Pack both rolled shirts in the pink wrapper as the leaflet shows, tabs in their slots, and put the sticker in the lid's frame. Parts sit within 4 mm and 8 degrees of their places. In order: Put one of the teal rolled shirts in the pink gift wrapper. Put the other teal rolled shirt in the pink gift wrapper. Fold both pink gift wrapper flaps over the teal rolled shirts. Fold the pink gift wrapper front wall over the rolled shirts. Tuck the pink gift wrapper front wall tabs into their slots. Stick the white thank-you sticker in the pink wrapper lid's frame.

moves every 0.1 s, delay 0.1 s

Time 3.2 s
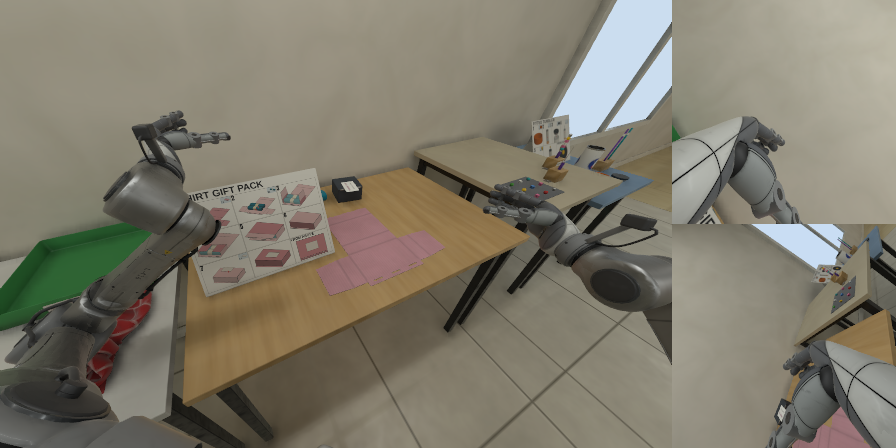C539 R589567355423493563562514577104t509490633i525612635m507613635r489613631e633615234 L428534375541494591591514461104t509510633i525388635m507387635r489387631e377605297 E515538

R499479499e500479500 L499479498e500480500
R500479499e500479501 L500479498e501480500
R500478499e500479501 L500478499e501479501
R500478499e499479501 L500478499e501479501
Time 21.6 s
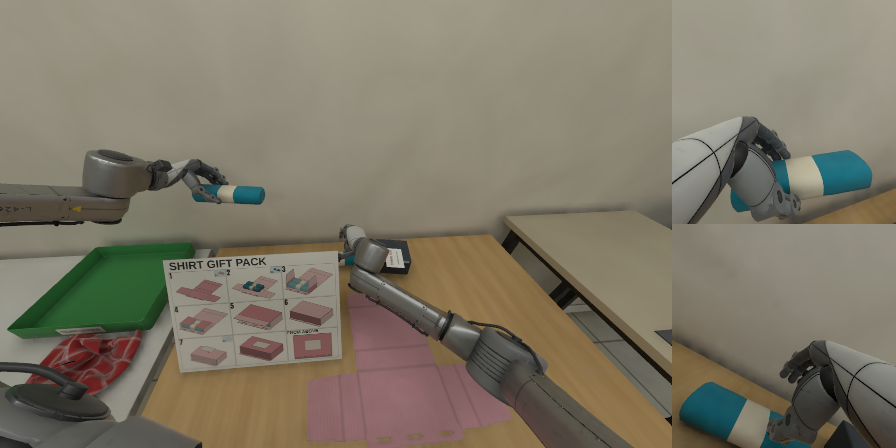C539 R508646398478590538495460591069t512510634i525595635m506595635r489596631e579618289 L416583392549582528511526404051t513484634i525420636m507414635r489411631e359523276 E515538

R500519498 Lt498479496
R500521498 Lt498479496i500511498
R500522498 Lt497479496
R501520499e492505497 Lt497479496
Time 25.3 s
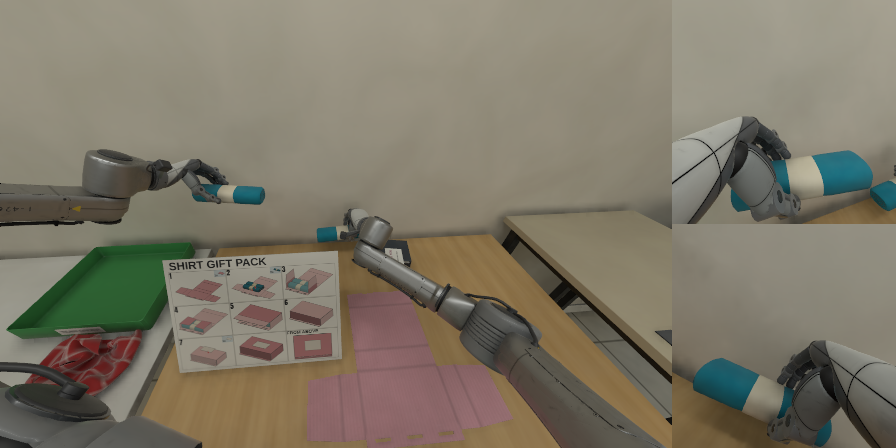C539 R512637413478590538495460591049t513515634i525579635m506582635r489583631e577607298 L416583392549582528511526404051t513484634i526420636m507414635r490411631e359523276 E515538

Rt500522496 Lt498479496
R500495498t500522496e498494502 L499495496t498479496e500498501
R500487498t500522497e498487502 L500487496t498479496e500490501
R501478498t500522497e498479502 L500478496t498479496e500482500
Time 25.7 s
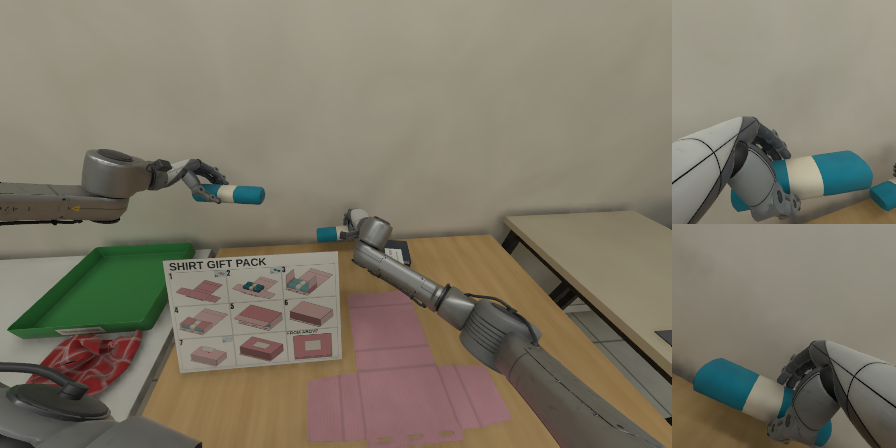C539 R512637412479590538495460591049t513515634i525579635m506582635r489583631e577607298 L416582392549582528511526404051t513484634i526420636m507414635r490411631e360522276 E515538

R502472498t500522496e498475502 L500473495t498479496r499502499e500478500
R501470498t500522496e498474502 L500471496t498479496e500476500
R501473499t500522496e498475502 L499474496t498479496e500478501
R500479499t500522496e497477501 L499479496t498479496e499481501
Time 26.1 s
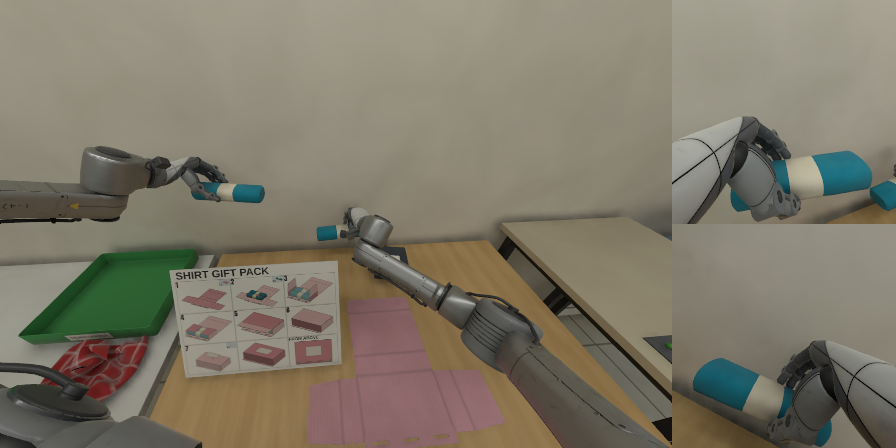C539 R512635413478590538495460591049t513515634i525579635m506582635r489583631e577606298 L416581392549582528511526404051t513484634i526420636m507414635r489411631e360521276 E515538

R501486499t500522497e496481500 L499485497t498479496r500503500e498488502
Rt500522497 Lt498479496
R501498498t500522496 L500498496t498479496
Rt500522496 Lt498479496
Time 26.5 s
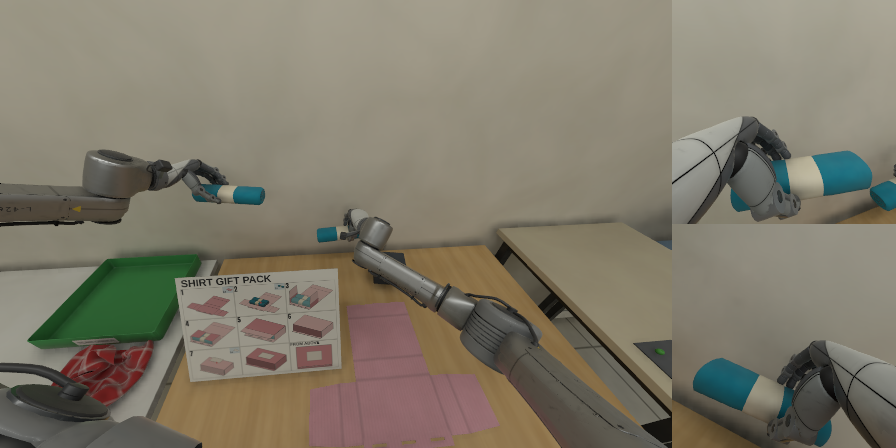C539 R512637413479590538495460591049t513515634i525579635m506582635r489583631e577607298 L416583392549582528511526404051t513484634i526420636m507414635r489411631e359523276 E515538

Rt500522496 Lt498479496
Rt499522496 Lt498479496i498511498
Rt499522496 Lt498479496 B500499501
Rt499522496 Lt498479496 B498494503
Rt499522496 Lt498479496 B495485507
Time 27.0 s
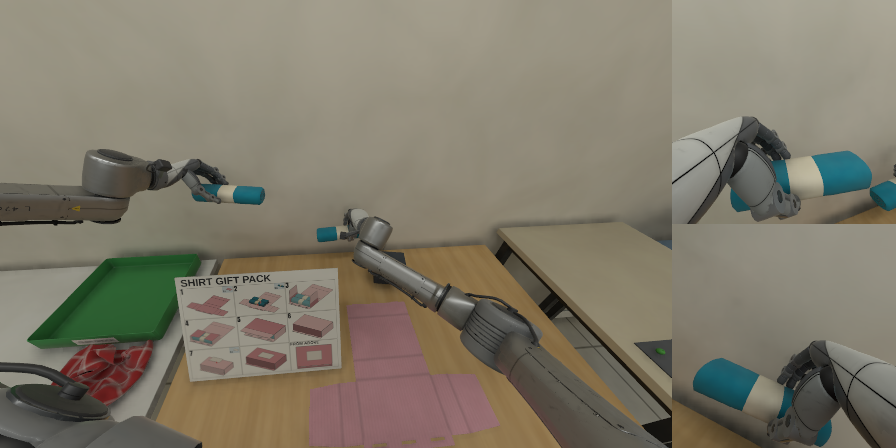C539 R512637412479590538495460591049t513515634i525579635m506582635r489583631e577607297 L416582392549582528511526404051t513484634i525420636m507414635r489411631e360522275 E515538

Rt499522496 Lt498479496 B491475511
Rt499522496 Lt498479496 B488467516
Rt499522496 Lt498479496 B485459520
Rt499522496 Lt498479496 B483452523
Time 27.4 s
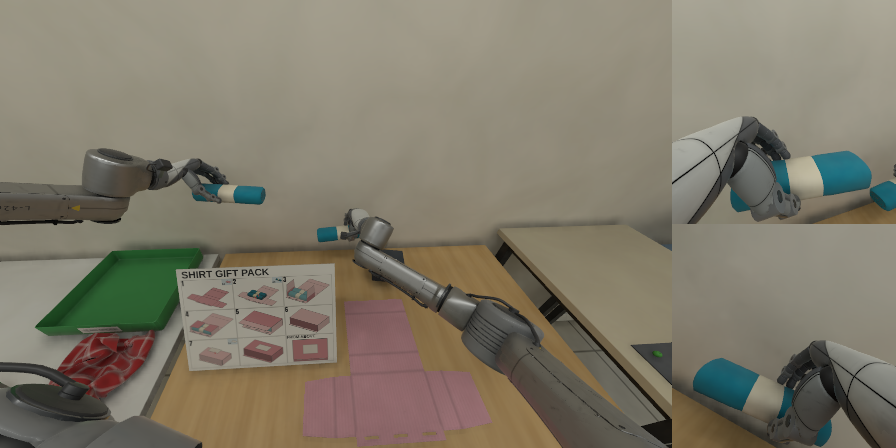C539 R513637412479590538495460591049t513515634i525579635m506582635r489583631e579607296 L417582391549582528511526404051t513484634i525420636m507414635r489411631e362522273 E515538

Rt499522496 Lt498479496 B481445526
Rt499522496 Lt498479496 B480440529
Rt499522496 Lt498479496 B479436531
Rt499522496 Lt498479496 B478432532
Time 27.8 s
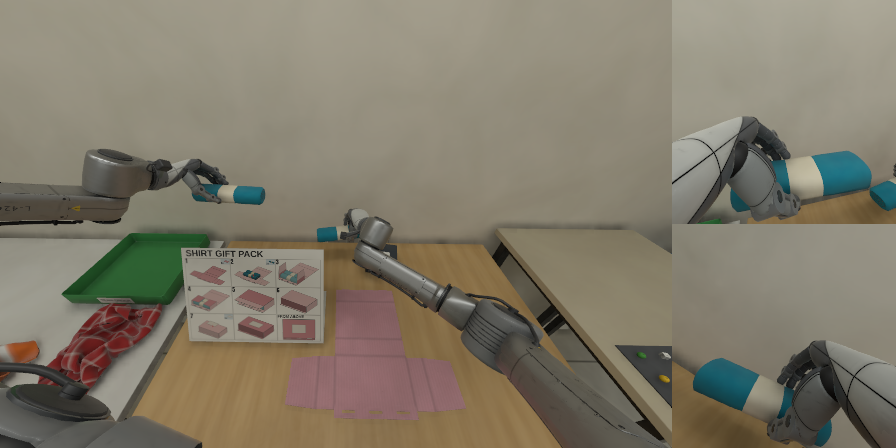C539 R513637412479590538495460591049t513515634i525579635m506582635r489583631e580607296 L417582392549582528511526404051t513484634i525420636m507414635r489411631e363522272 E515538

Rt499522496 Lt498479496 B477431533
Rt498522496 Lt497479496 B477432533
Rt498522496 Lt497479496 B478433532
Rt498522496 Lt497479496 B479435531
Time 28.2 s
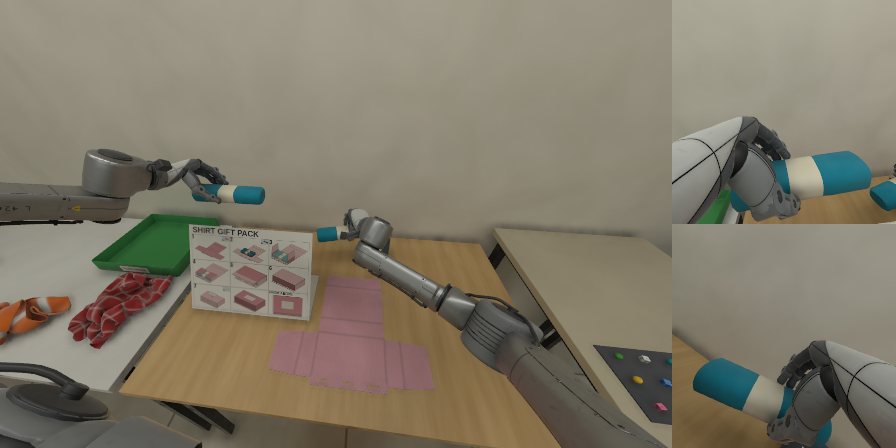C539 R512637413478590538495460591049t513515634i525579635m506582635r489583631e579607297 L416582392549582528511527404051t513484634i525420636m507414635r489411631e362523273 E515538

Rt498522496 Lt497479496 B480439529
Rt498522496 Lt497479496 B481443527
Rt498522496 Lt497479496 B483450524
Rt498522496 Lt497479496 B485457521
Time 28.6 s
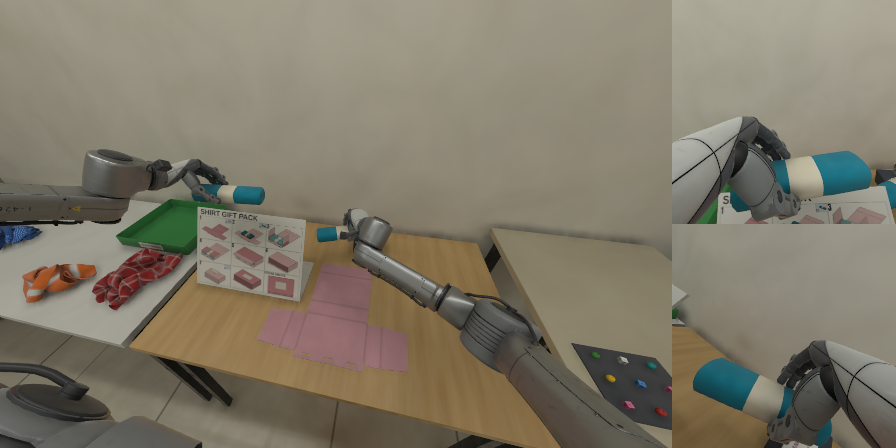C539 R512637413478590538495460591049t513515634i525579635m506582635r489583631e578607297 L416582392549582528511526404051t513484634i525420636m507414635r489411631e361523274 E515538

Rt498522496 Lt497479496 B487465517
Rt498522496 Lt497479496 B490473513
Rt498522496 Lt497479496 B494482508
Rt498522496 Lt497479496i500511498r500502500
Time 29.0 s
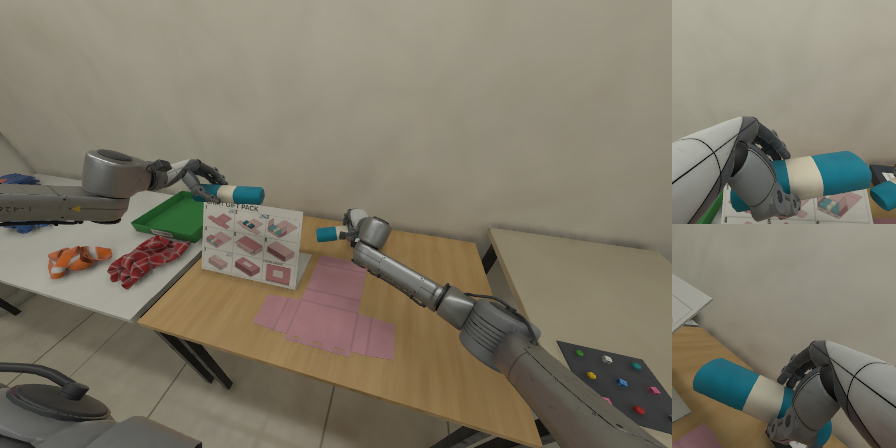C538 R512637413478590538495460591049t513515634i525579635m506582635r489583631e576607299 L415582392549582528511527404051t513484634i525420636m507414635r489411631e359523276 E515538

Rt498522496 Lt497479496
Rt498522496 Lt497479496
Rt498522496i500489498 Lt497479496i499511498
Rt497522496 Lt497479496
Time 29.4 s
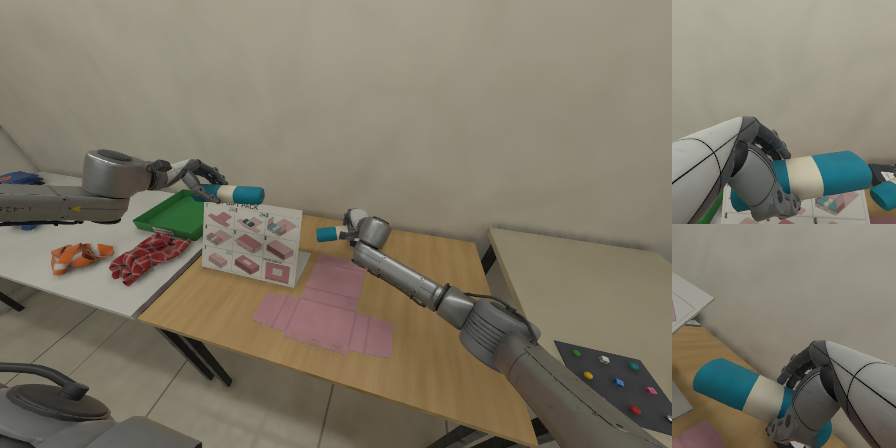C539 R512637412479590538495460591049t513515634i525579635m506582635r489583631e577607297 L416583392549582528511526404051t513484634i525420636m507414635r489411631e360523276 E515538

Rt497522496 Lt497479496
Rt497522496 Lt497479496
Rt497522496 Lt497479496
Rt497522496 Lt497479496
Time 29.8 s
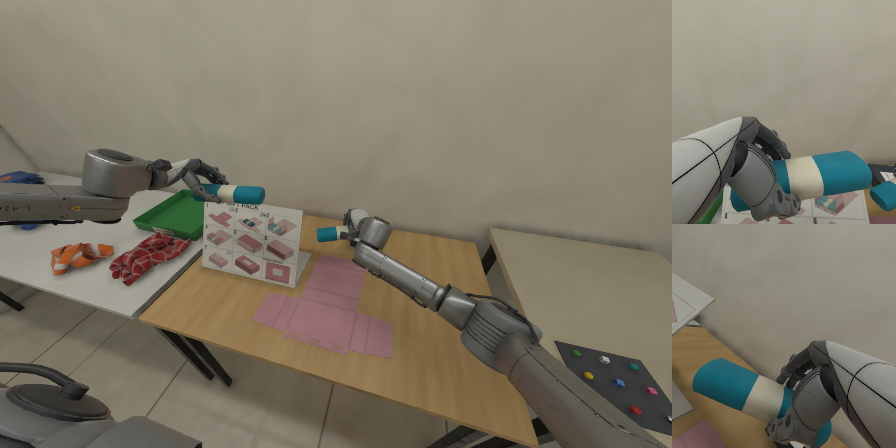C539 R512637413478590538495460591049t513515634i526578636m507582635r489584631e577607298 L416582392549582528511527404051t513484634i525420636m507414635r489411631e359522276 E515538

Rt497522496 Lt497479496
Rt497522496 Lt497479496
Rt497522496 Lt497479496 E502505
Rt497522496 Lt497479496 E508525
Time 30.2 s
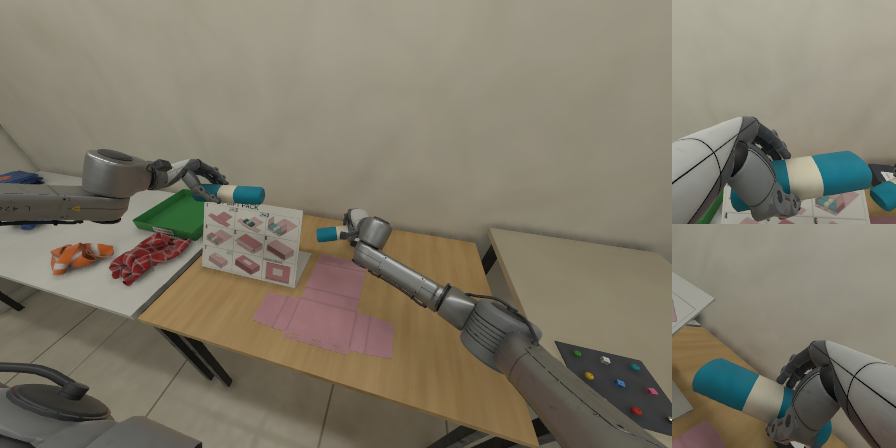C539 R512637412479590538495460591049t513515634i526578636m507582635r489584631e577607298 L416582392549582528511526404051t513484634i525420636m507414635r489411631e360522276 E515538

Rt497522496r500498500 Lt497479496 E516552
Rt497522496 Lt497479496 E521570
Rt497522496 Lt497479496 E521567
Rt497522496r500497500 Lt497479496 E514545
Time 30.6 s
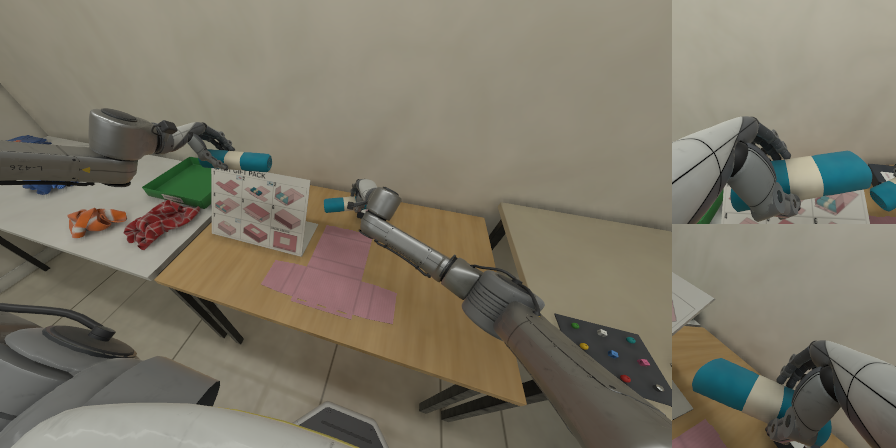C550 R524633413481590540500460592049t513515634i526578636m507582635r489584631e581602295 L427578399551582525505526404051t513484634i525420636m507414635r489411631e363518287 E519549

Rt497522496 Lt497479496
Rt497522496 Lt497479496r501502500
Rt497522496 Lt497479496
Rt497522496 Lt497479496
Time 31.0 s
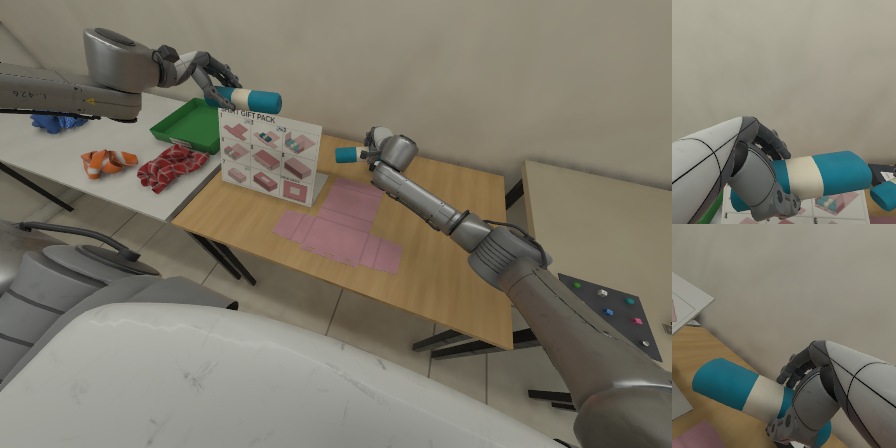C557 R531630414482590540504460591049t513515634i526578636m507582635r489584631e584600293 L433576403552582523501526404051t513484634i525420636m507414635r490411631e365516294 E521556

Rt497522496 Lt497479496
Rt497522496 Lt497479496
Rt497522496 L502502494t497479496
Rt497522496 L509511490500501500500t497479496
Rt497522496 L517521485500502500500t497479496
Rt497522496 L524531480499503499500t497479496
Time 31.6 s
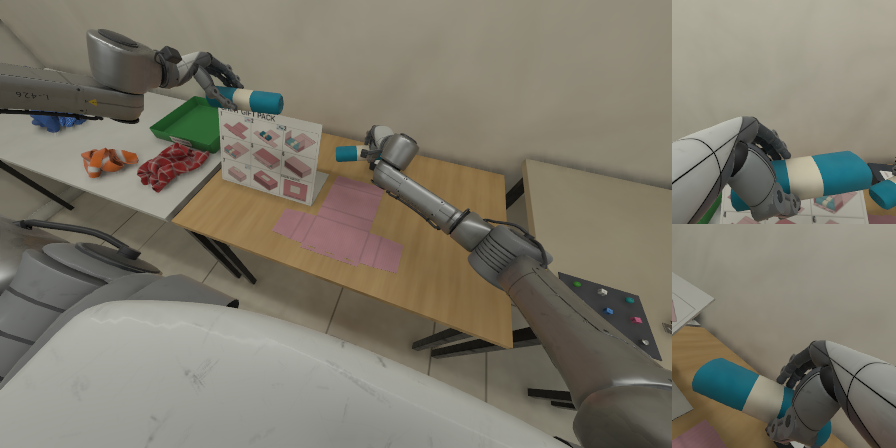C557 R531630414482590540504460591049t513515634i526578636m507582635r489584631e584600293 L436579401552582523500526404051t513484634i525420636m507414635r490411631e364519295 E521556

Rt497522496 L529537477499504499500t497479496
Rt497522496 L531539475499504499500t497479496
Rt497522496 L532539476499504500500t497479496
Rt497522496i498490498 L532539476499504500500t497479496
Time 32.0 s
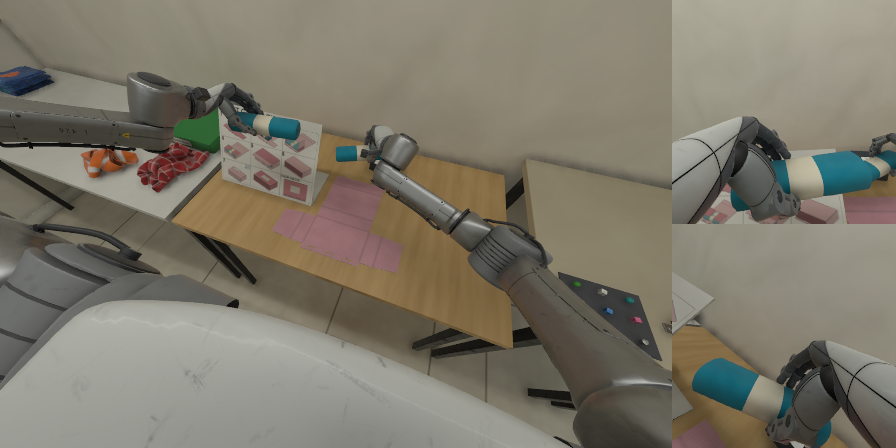C557 R531630414482590540504460591049t513515634i526578636m507582635r489584631e584600293 L448595393554582519496525403051t513484634i525420636m507414635r490411631e362534299 E521556

Rt497522496 L532539477499504499500t497479496r499502500e502543514
Rt497522496 L532539477499504499500t497479496
Rt497522496i499489498 L532539478499504499500t497479496
Rt497522496 L532539477499503500500t497479496
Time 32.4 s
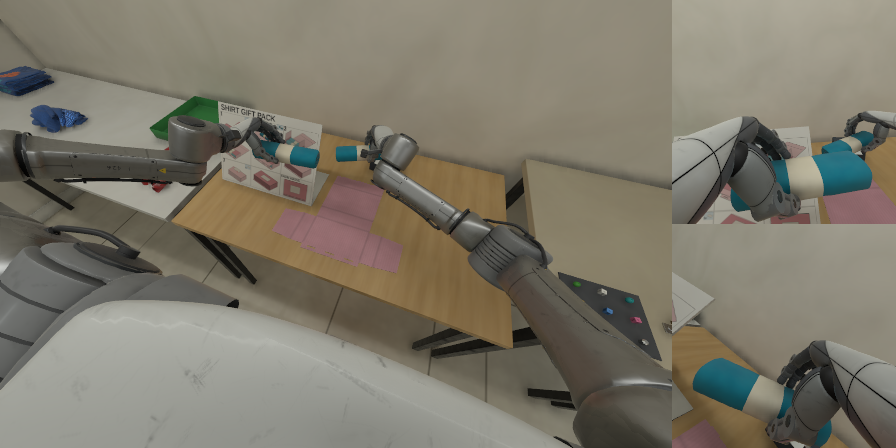C557 R531630414482590540504460591049t513515634i525579636m506582635r489584631e583600293 L461612384555582515491524403051t513484634i525420636m507414635r489411631e363552303 E521556

Rt497522496 L532539477499503500500t497479496
Rt497522496 L532538478499504499500t497479496
Rt497522496 L532539478499504499500t497479496
Rt497522496 L532539478499504499500t497479496e517546506
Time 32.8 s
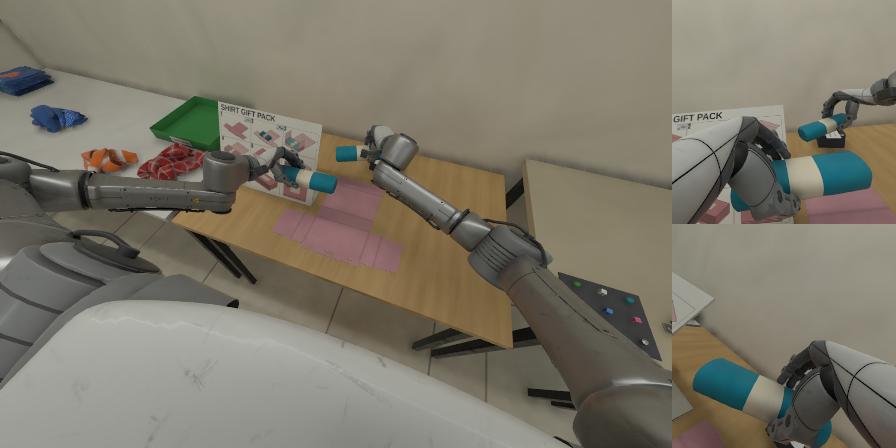C557 R531630414482590540504460591049t513515634i525579636m506582635r489584631e583600293 L474629375557582511486522404051t513484634i525420636m507414635r489411631e368572306 E521556

Rt496522496 L532539477499504500500t497479496e519545504
Rt496522496 L532539478499504500500t497479496e521545502
Rt496522496 L532539478499503500500t497479496e522544499
Rt496522496 L531539478500503499500t497479496e524543497
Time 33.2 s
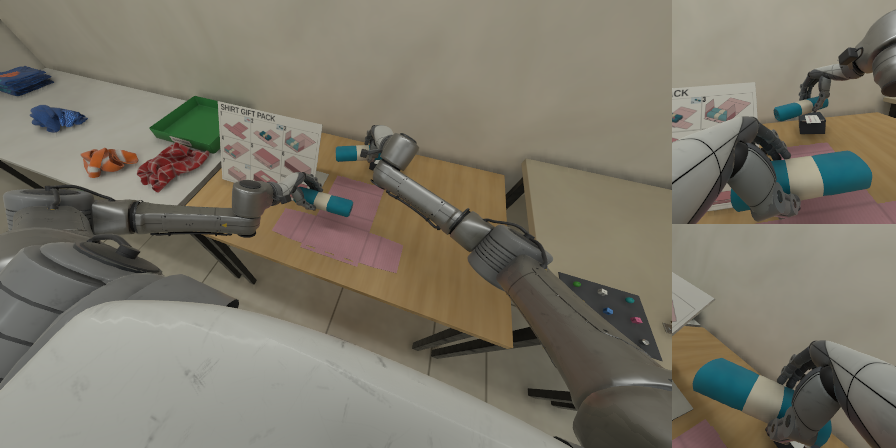C557 R531630414482590540504460591049t513515634i525579636m506582635r489584631e583600293 L487646366557582507481521404051t513484634i525420636m507414635r489411631e376591307 E521556

Rt496522496 L527538480500503499500t497479496r501502500
Rt496522496 L517534488t497479496
Rt496522496 L507528494499501500500t497479496
Rt496522496 L501515497t497479496r500502500
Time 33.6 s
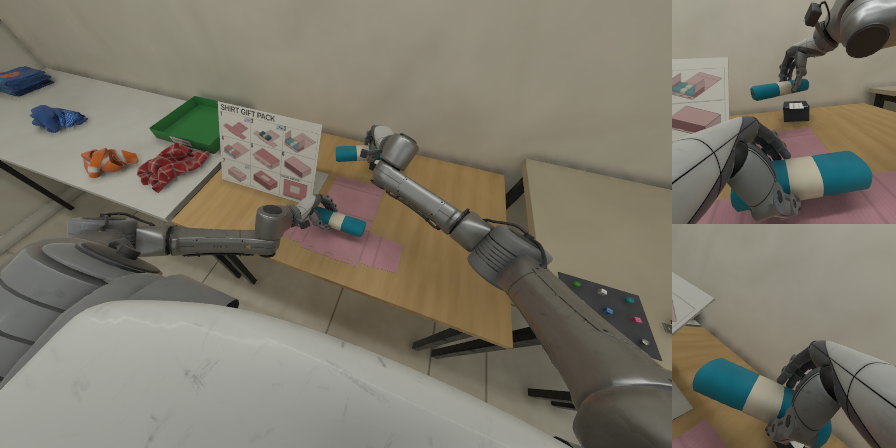C557 R531630414482590540504460591049t513515634i525579636m506582635r489584631e583600293 L496661360558581505478521405051t513484634i525420636m507414635r490410631e383605303 E521556

Rt496522496 Lt497479496
Rt496522496 L500498499t497479496
Rt496522496 Lt497479496
Rt496522496 L501500499501500500500t497479496
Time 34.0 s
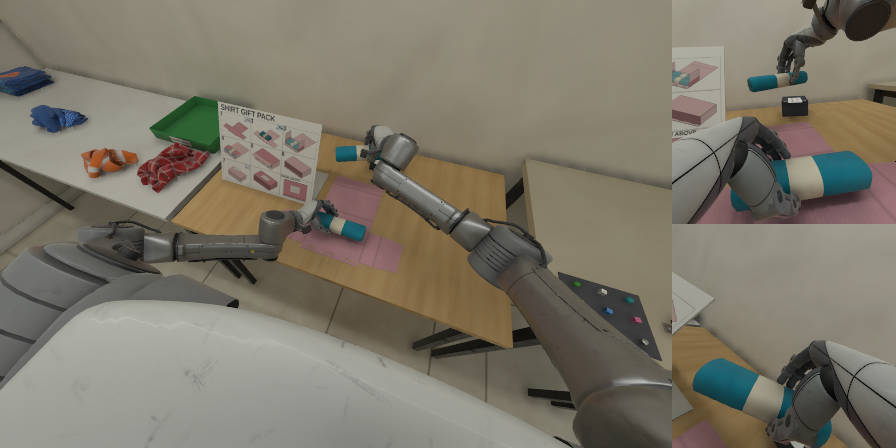C557 R531630414482590540504460591049t513515634i525579636m506582635r489584631e583600293 L497664360558581504478520405051t513484634i525420636m507414635r490410631e383606302 E521556

Rt496522496 L501504498502498499500t497479496
Rt496522496 L500508497503497498500t497479496
Rt496522496 L500509497t497479496
Rt496522496 L500507498t497479496
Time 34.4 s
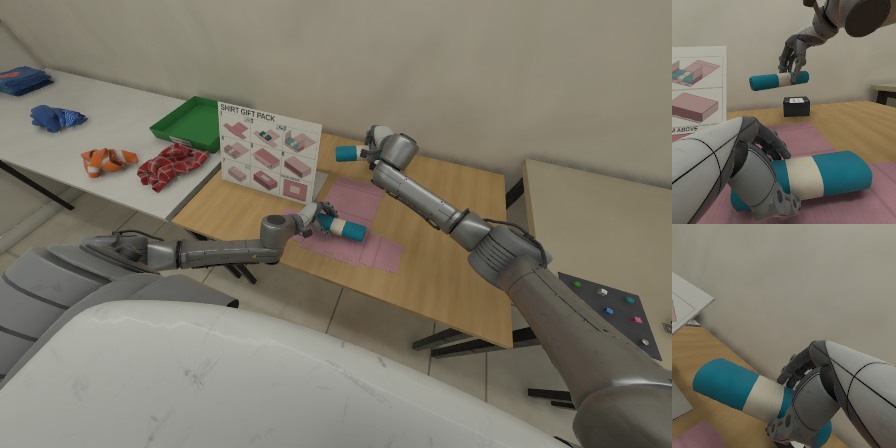C557 R531630414482590540504460591049t513515634i525579636m506582635r489584631e583600293 L497667359559580508480523405051t513484634i525420636m507414635r490410631e385611297 E521556

Rt496522496 L501504499t497479496
Rt495522496 Lt497479496
Rt495522496 Lt497479496
Rt495522496 Lt497479496
Rt495522496 Lt498486498i499507499m500504499
Rt495522496 L500500499t499497500i500502500m500501500r500501500
Rt495522496 Lt500501500i500499500m500499500r500499500
Rt495522496i500490498
Rt495522496 Li500499500m500499500r500498500
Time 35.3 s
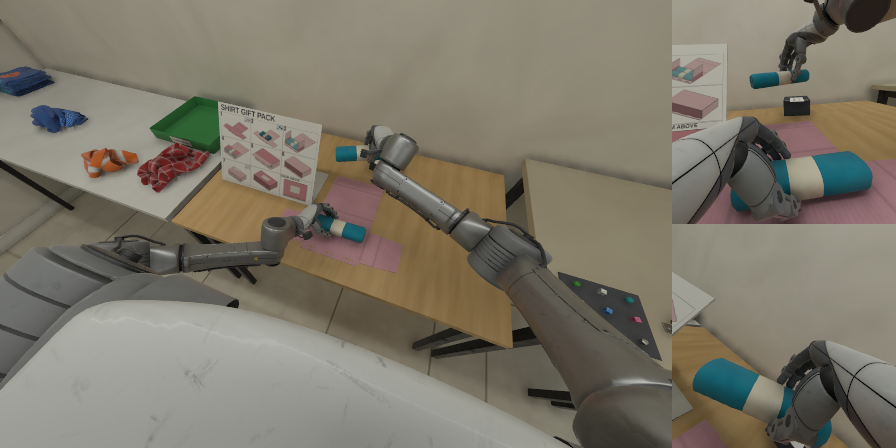C557 R531630414482590540504460591049t513515634i525579636m506582635r489584631e583600294 L497668360559580508480524405053t513485634i526419636m507413635r490410631e385612297 E521556

Rt495522496 Lt500501500i500499500m500499500
Rt495522496 Lt499503500i500496500m500496500r500496500
Rt495522496 Lt499507500i499490500m500492500r500493500
Rt495522496 Lt499505500i499489500m500494500r499495500
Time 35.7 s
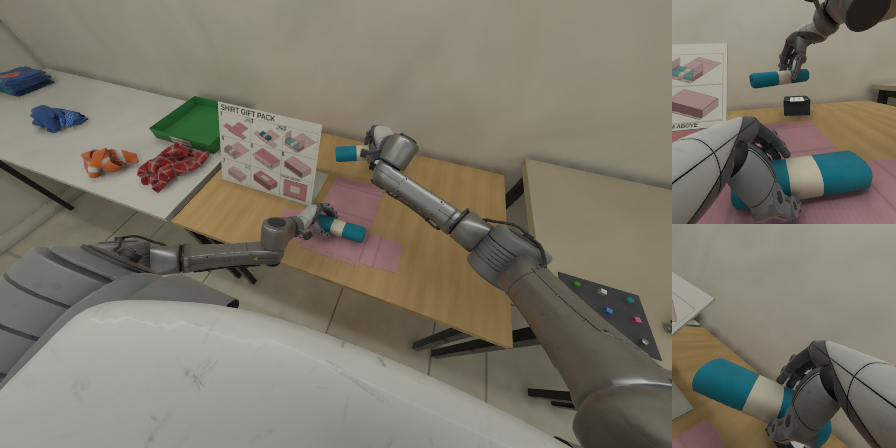C557 R531630414482590540504460591049t513515634i526579636m507582635r489584631e583600294 L497668359559580508481523405059t512487634i526415636m507410635r490407631e385612296 E521556

Rt495522496 L501498498t500502500i499494500m500498500r499499500
Rt495522496 Lm499502500
Rt495522496 L501497499i500501500m499503500r500503500
Rt495522496 L500496499
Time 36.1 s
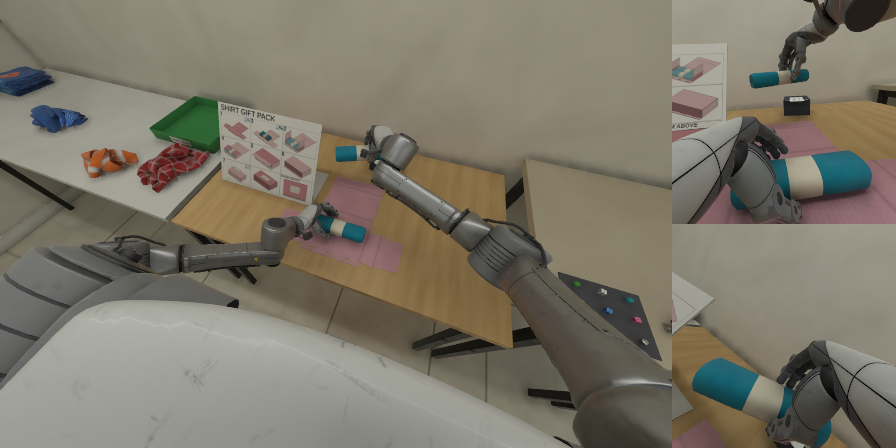C557 R531630414482590540504460591049t513515634i526579636m507582635r489584631e583600294 L497668359559580508481523405068t512491634i525407636m507406635r489404631e385612296 E521556

Rt495522496 L500495499m500501500r500503500
Rt495522496 L500492499e498493508
Rt495522496 L501481499
Rt495522496 L501471499
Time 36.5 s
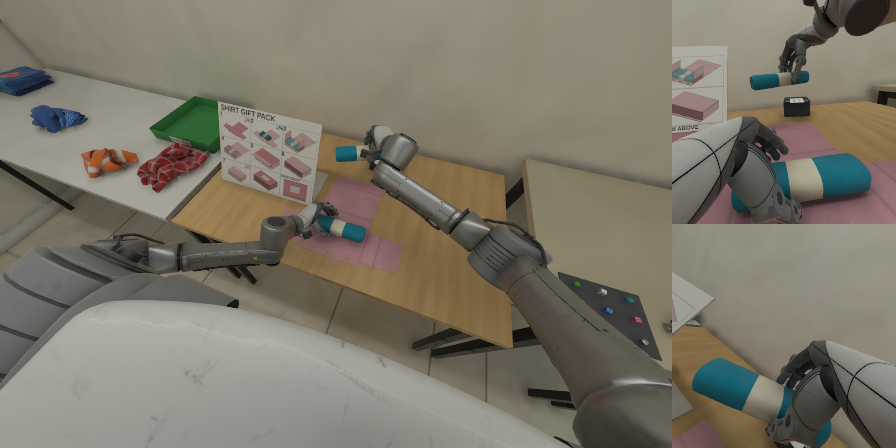C557 R531630414482590540504460591049t513515634i526579636m507582635r489584631e583600294 L496665359559580508481524405067t512491634i525407636m506408635r489407631e384609299 E521556

Rt495522496 L501466499
Rt495522496 L500470498
Rt495522496 L500482498
Rt495522496
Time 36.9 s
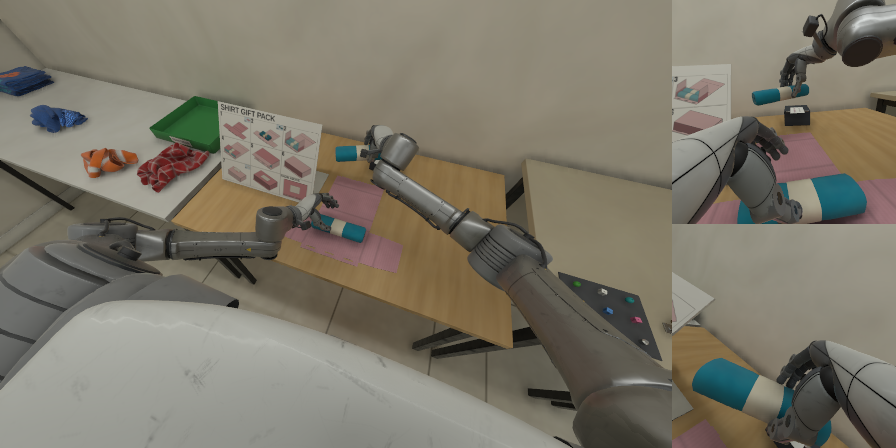C557 R531630414482590540504460591049t513515634i526579636m507582635r489584631e583600294 L497653359559580508481523405067t512491634i525407636m506408635r489407631e380602303 E521556

Rt495522496
Rt495522496 L501499499
Rt495522496
Rt495522496m500493499
Rt495522496 Lt500501500i500499500m500502499
Rt495522496 Lt499506501i498493501m499517493r499510499
Rt495522496 Lt498513500i494486500m499536476r499531486
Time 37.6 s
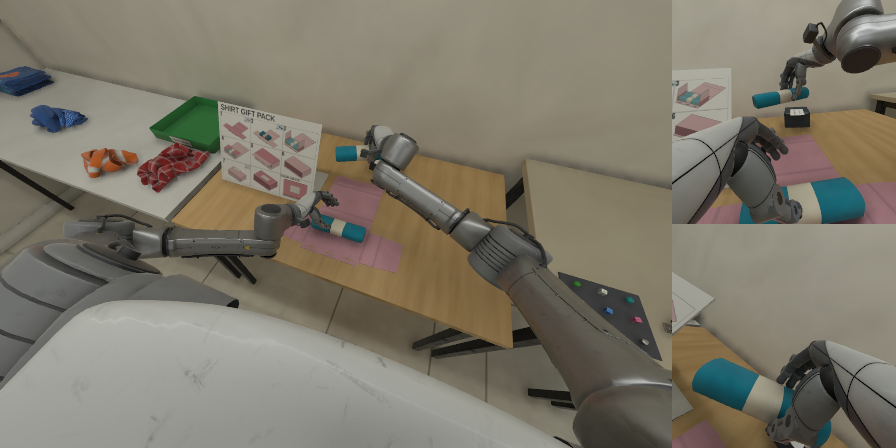C557 R531630414482590540504460591049t513515634i526578636m507582636r489584631e583600294 L497653359559580508481523405067t512491634i525407636m506408635r489407631e380602303 E521556

Rt495522496 Lt497516499i493486499m500539458r500546461
Rt495522496 Lt498513499i494489498m501525456r501536447
Rt495522496 Li497494498r502516458
Rt495522496 Lm501502489
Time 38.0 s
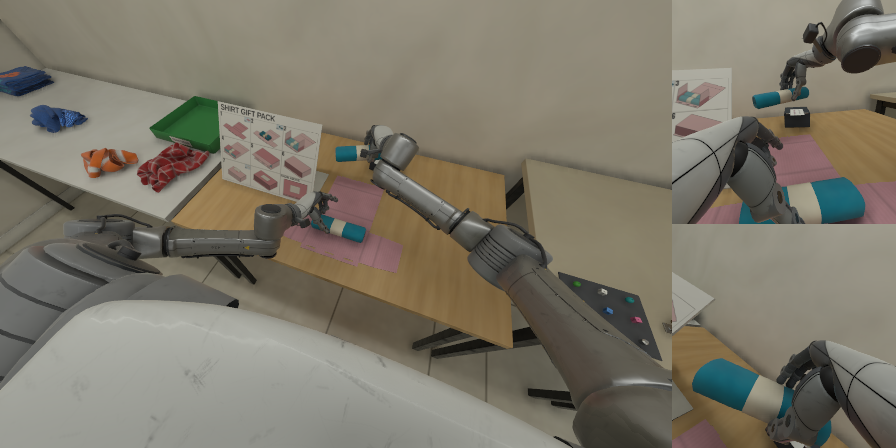C557 R531630414482590540504460591049t513515634i526578636m507582636r489584631e583600293 L497653359559580508481523405072t509509633i517389635m506452587r488457584e380602303 E521556

Rt495522496 Lm501500496
Rt495522496i498490498 Lr500499498
Rt495522496 Lm500500499
Rt495522496 Lr500500499
Rt495522496
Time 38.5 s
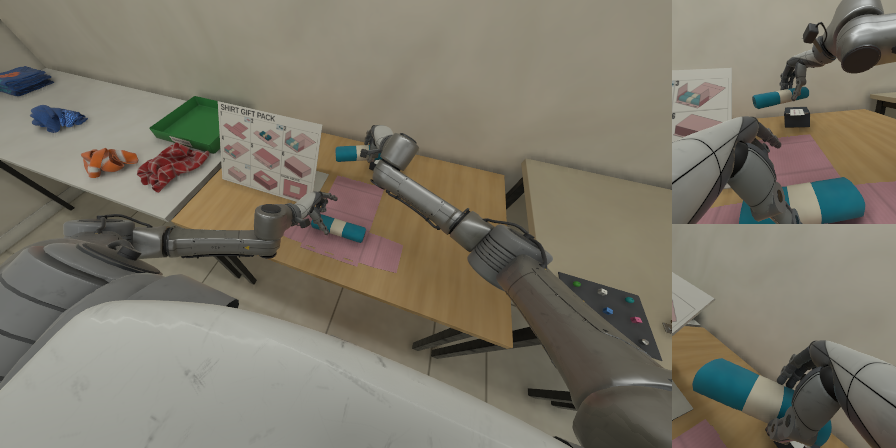C557 R531630414482590540504460591049t513515634i525578636m507582636r489584631e583600294 L497653359559580508481523405074t509510633i516388634m507453580r489456571e381602303 E521556

Rt495522496 L497499501501503502500t501494501i500509502
Rt494522496 L490499504503508504500t502491501i500512502e493482509
Rt494522496 L484499507505513505500t502489501i500514501e489474510
Rt494522496 L480500509505516506500t502489500i500511498e489472510
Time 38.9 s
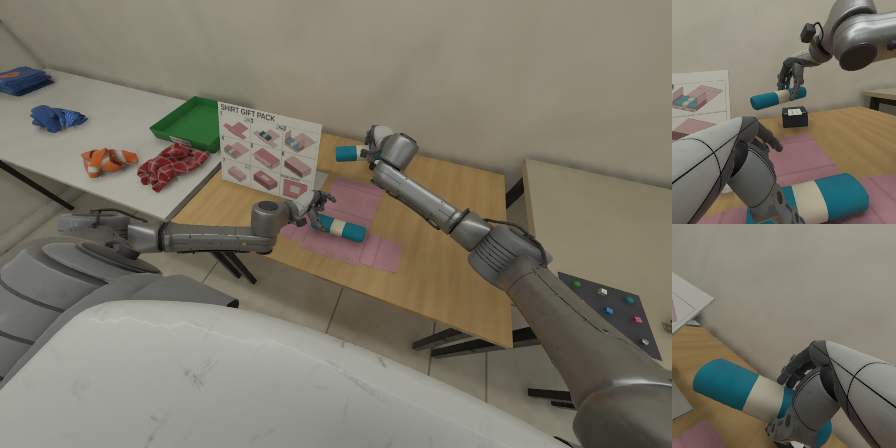C557 R531630414482590540504460591049t513515634i525578636m507582636r489584631e583600294 L493653361556583505470526408058t510501634i516400636m507453581r490457571e378596306 E521556

R498500492500501500500t494522496 L479500510505518507500t502490498i500510495
R494504480500503501500t494522496 L479499510505518507500t502490495i500509492
R490508467501504501500t494522496 L479499509506518507500t502491492i500509490
R486510457501505501500t494522496 L479499509506518507500t502491490i500509493
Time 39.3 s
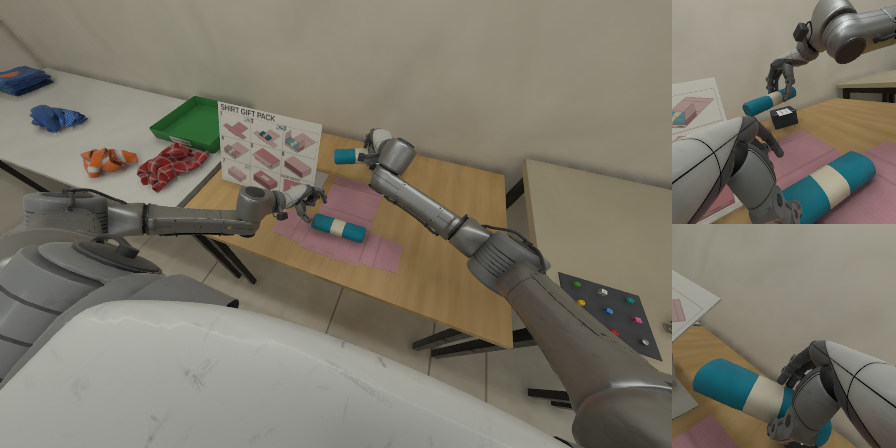C557 R528632407483590541507459591049t513515634i525578636m507582636r489584631e584606289 L484653365548588499445529421037t513487629i517414627m507453581r490457571e374585308 E521556

R483512452500506501500t494522496e497530474 L478500509506517507500t502491493i500504496
R481513450500507501500t494522496e494529474 L478501509505517507500t501492496i500504499
R481514450500507501500t494522496e491528473 L479501509505517507500t500499499i500503500
R481514450500507501500t494522496i500490498e488528472 L480502509505518507500t500501500
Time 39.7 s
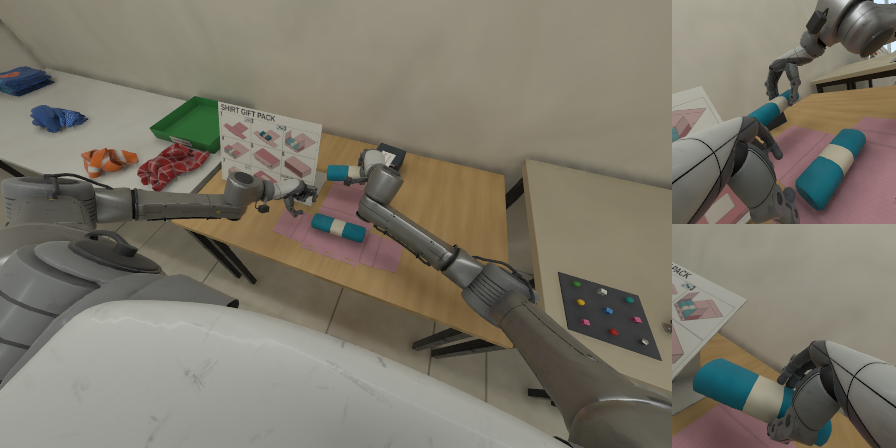C557 R521638388486589544517459590049t513515634i525578636m507582636r489584631e582619277 L475655369538592495425528440025t515479622i517421623m507453581r490457571e373579311 E521556

R482514451500507501500t494522496e487526472 L480502509506518507500t500501500
R482514451500507501500t494522496m500492498e485525471 L480504508506517508500t500497500
R481514450500506501500t494522496e484524470 L480505508505517508500t501496500
R481514450500506501500t494522496e483522470 L481505507505517507500t500499500i500503500
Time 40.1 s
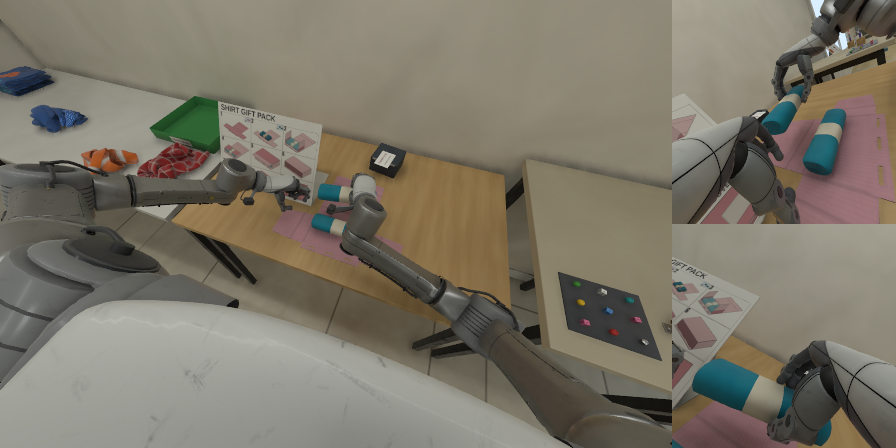C557 R514643368489588545526458587049t513515634i526578636m507582636r489584631e577630264 L466657373527596495410523463024t515478622i517422624m507453581r490457571e375576315 E521556

R482514450500507501500t494522496e482520469 L480506507505518507500t500496499i501506498m500500498r500499498
R482514449500507501500t494522496e481518469 L480507507506518508500t500499500i500499500m500500499r500500501
R482515452500506501500t494522496e482516470 L481509507506517508500i500497500r500500501
R483518456500506500500t494522496e483514472 L481512506505517507500m500500501
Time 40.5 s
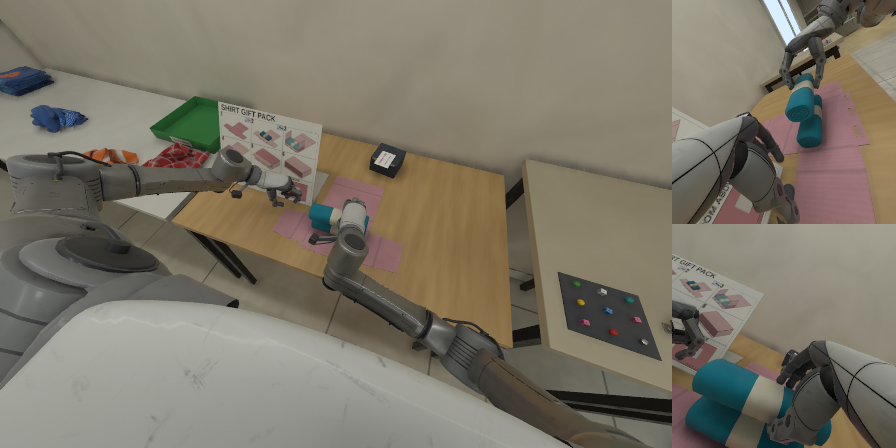C557 R506649348492588547535458584049t513515634i526578636m507582636r489584631e570638251 L457660377516599498402516489022t515476622i517423623m507453579r490457571e378575319 E521556

R488522466500505500500t494522496e487510477 L485518505504514506500i500499500
R494526481t494522496e494506485 L491527502502508504500
R498523493t494522496r501497499e499503493 L498525500501503502500
R500512498t494522496 L500513499
